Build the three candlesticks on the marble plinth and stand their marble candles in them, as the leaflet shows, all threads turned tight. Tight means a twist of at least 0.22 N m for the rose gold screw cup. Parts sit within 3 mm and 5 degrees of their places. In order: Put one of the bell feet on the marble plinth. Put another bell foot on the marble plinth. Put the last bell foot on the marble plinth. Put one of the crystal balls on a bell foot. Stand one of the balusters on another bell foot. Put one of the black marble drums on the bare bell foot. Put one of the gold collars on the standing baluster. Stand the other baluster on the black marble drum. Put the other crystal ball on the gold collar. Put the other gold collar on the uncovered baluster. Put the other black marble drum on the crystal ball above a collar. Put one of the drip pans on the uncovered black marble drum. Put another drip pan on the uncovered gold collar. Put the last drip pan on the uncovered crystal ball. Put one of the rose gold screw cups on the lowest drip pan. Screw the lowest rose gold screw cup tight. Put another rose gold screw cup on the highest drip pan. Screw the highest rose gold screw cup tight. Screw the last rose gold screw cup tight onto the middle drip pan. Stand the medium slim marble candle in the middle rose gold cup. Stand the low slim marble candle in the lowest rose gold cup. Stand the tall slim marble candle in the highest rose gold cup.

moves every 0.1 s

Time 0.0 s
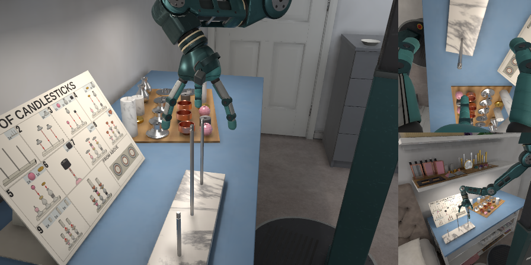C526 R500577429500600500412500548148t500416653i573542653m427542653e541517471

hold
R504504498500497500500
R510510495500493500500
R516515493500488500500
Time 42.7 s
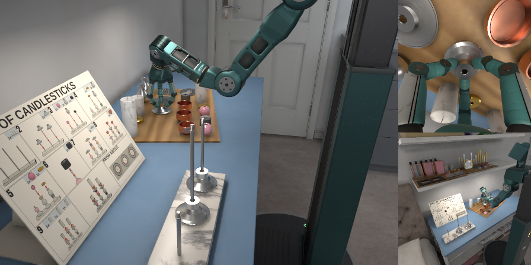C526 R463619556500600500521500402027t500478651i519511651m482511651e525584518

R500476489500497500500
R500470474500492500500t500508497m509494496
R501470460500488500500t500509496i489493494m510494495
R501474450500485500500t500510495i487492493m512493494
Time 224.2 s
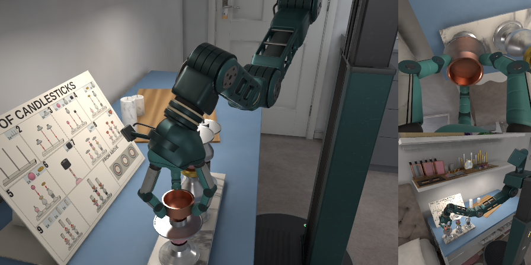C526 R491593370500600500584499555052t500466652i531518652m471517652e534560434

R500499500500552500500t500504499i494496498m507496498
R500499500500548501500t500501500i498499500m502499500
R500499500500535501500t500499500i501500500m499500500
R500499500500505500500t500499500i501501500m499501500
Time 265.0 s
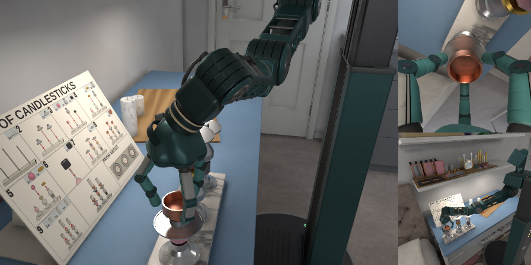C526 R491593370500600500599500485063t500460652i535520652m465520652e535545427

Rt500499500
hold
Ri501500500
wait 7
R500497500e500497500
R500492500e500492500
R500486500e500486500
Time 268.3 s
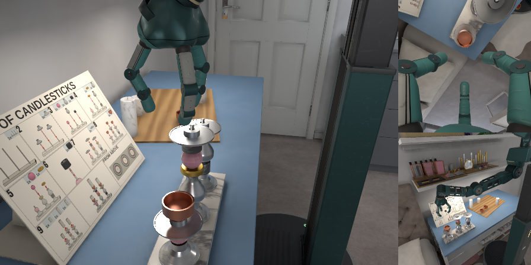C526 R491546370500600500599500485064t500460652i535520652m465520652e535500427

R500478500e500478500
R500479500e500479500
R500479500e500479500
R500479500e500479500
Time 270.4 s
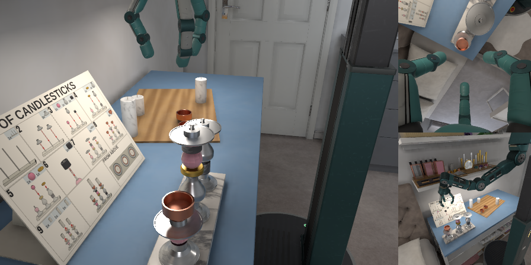C526 R490530385500600499598500480068t500458652i537521652m464521652e536496436

R497524551501506500500
R498524551501506500500
R498524551500506500500
R498523550500506500500
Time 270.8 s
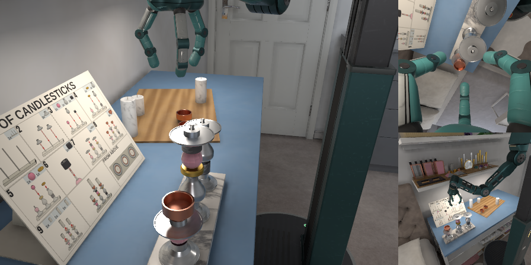C526 R489540406499600499596500472068t500458652i537521652m463521652e537513451

R497523550501506500500
R498523550501506500500
R498524550501507500500
R499524550500507500500
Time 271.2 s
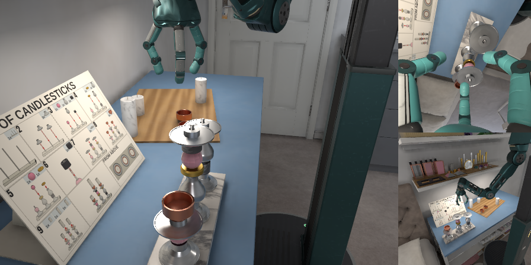C526 R488550427499600500593500463068t500458652i537521652m463521652e541525466

R499524549500507500500
R499524550501507499500
R499524551501508499500
R499524550500508500500
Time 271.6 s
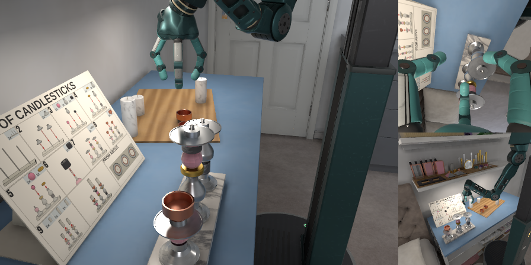C526 R488560448500600500588500453068t500458652i537521652m463521652e546532480

R499523549500508501500
R499523549501508500500
R500524550501509500500
R499524551501509500500
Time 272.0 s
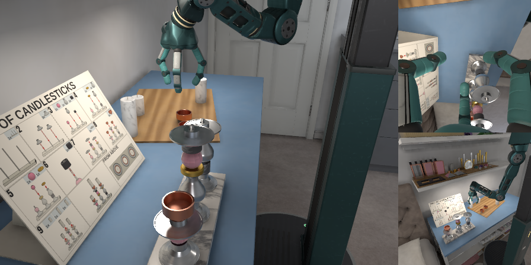C526 R487571469500600500582500443068t500458652i537521652m463521652e554537492

R499524550500509501500
R499525550500508501500
R499525550501509500500
R499525550501509500500
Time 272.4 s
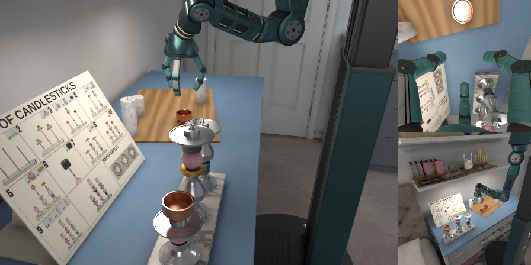C526 R487581491500600500574500433068t500458652i537521652m463521652e561538499

R499525549501509500500
R499526549501509500500
R499526549501510501500
R499527548501510501500
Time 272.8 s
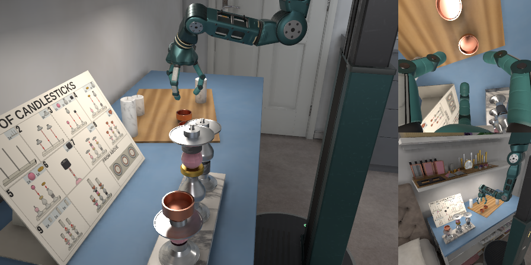C526 R486592511500600500564500423068t500458652i537521652m463521652e563539502

R499529546501509500500
R498532544501508500500
R498534539501507501500
R499531527501505501500
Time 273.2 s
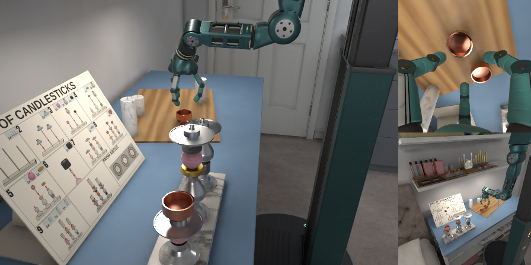C526 R486605530500600499554499416068t500458652i537521652m463521652e560538504

R499524514
R499513505501501500500
hold
hold
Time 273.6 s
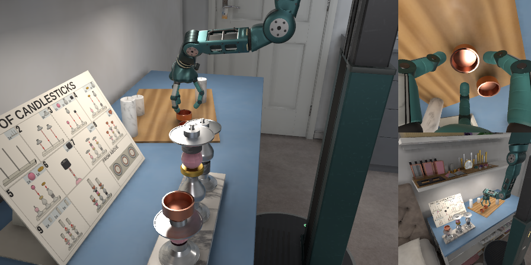C526 R486612533500600500552500415068t500458652i537521652m463521652e558538505

R500500500
R500501500
R500506500
R500511499
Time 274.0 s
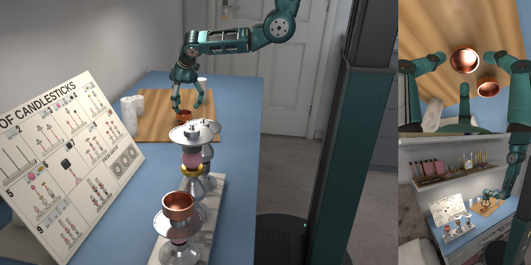C526 R486613533500600500552500415068t500458652i537521652m463521652e557538505

R500516499t500503500i495497499m505497499
R500519500t500501500i498499500m502499500
R500517500t500507500i494496500m506497500
R500511500t500509501i497498501
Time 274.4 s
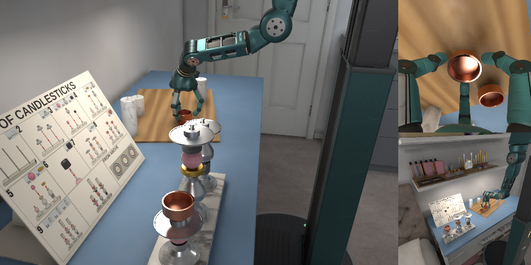C526 R486620533500600500552500415062t500460652i534520652m466520652e555537506

R499505500t500504500i496498500
Rt500499500i496498500m504498500
Rt500502499i498499499m501500500
Rt500507498i493496498m506496498
R500498500t500513497i487493496m512493496
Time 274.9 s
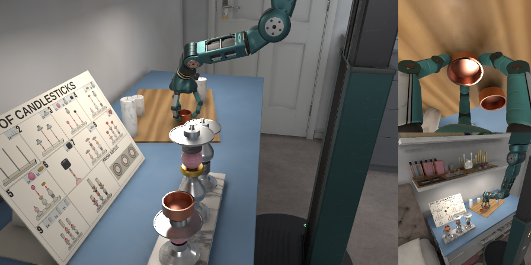C526 R486621533500600500552500415054t500465652i531518652m469518652e554537506

R500488497500498500500t500514496i484491494m516491494
R500476491500496500500
R501466479500492500500m515492495
R502463467500488500500
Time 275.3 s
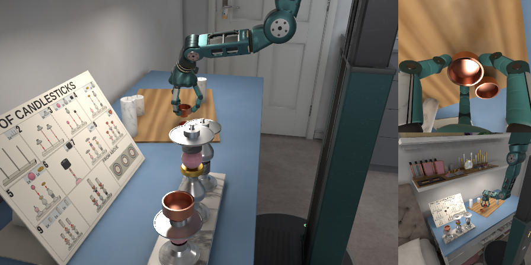C526 R486613529500600500557500418052t500467652i530517652m470517652e559538504

R502464459499485500500
R502467457499484500500
R502470456500483500500
R502472455500483500500
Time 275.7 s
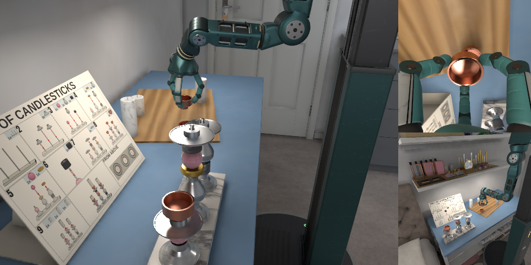C526 R487598511499600501574501433052t500467652i530517652m470517652e566539502

R502472454499483499500
R503473454499483499500
R503474453499484500500
R503474452499484500500
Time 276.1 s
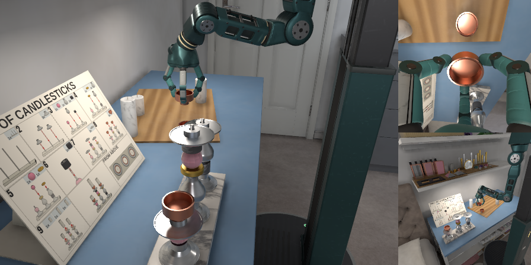C526 R488587492499600501588501453052t500467652i530517652m470517652e567539502

R503474453499484500500i484492494m515493495
R503474453499484499500i484492494m515493495
R503474453500485499500i484492494m515493495
R503473453500485500500i484492495m515493495
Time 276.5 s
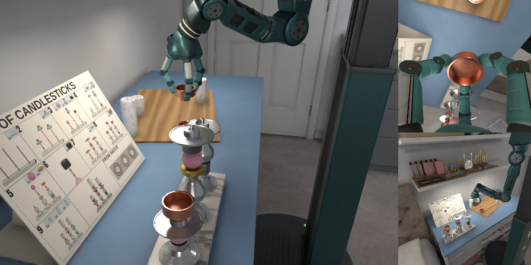C526 R490576472500600501597500474051t500467652i530517652m470517652e562538498

R504473453499485500500i484492495m515493495
R504472453499484499500i484492495m515493495
R504473454499484499500i484493494m515493495
R503473455499485500500i484493494m515493495
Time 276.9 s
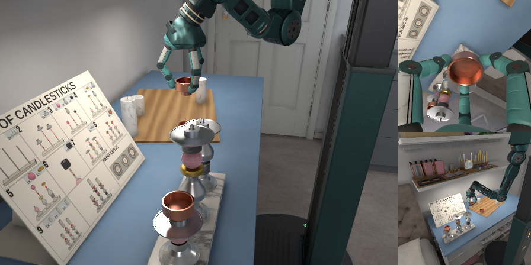C526 R491565453500600500600500497052t500467652i530517652m470517652e555537490

R503475453500485500500i484493494m515494495
R504477451500484500500i484493495m516494495
R505480450500484500500i484493495m516494495
R505484450499484499500i484493495m516494495
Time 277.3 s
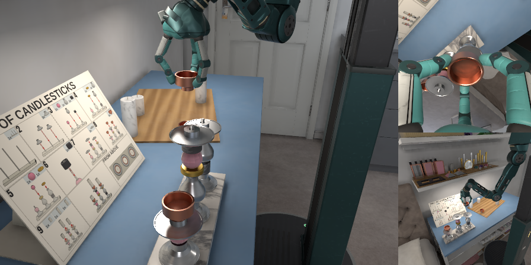C526 R493555432499600501598500520051t500467652i530517652m470517652e548532478

R505490448499483499500i484493495m516494495
R505495448499483500500i483493495m516494495
R505502448499484500500i483493495m516494495
R505508452499486500500i483493494m516494495
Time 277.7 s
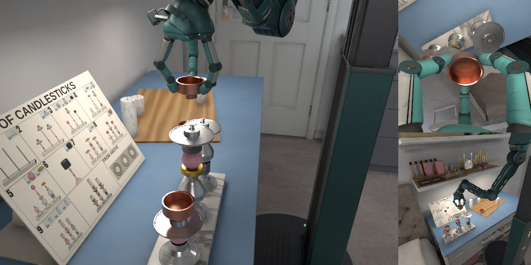C526 R495553410500600500590500543052t500467652i530517652m470517652e544526466

R504513465499490500500i483493494m516494495
R502515479499494501500i483493494m516494495
R500511491499497501500i483493494m516495495
Ri483494494m516495495
